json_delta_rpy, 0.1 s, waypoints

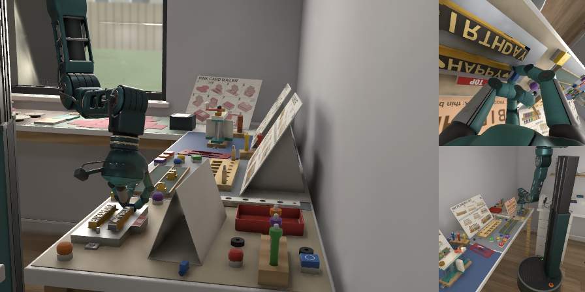R 217 -304 34, 13 39 -91, 37 83 41, 26, tips 0 30 107, 15 9 153, -15 9 152. Base. Camera 113 -1259 372, 31 93 -20, 95 -30 4

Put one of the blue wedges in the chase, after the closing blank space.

{"arm": {"position": {"x": -0.1, "y": 0.8, "z": -2.2}, "grip": 0.08, "thumb": {"thumb_x": 0.0, "thumb_y": 0.2, "thumb_z": -0.7}, "index": {"index_x": -10.6, "index_y": -5.8, "index_z": -5.4}, "middle": {"middle_x": 9.9, "middle_y": -5.9, "middle_z": -5.2}}, "base": {"forward": -0.1, "left": 0.0, "turn_left": 0.0}}
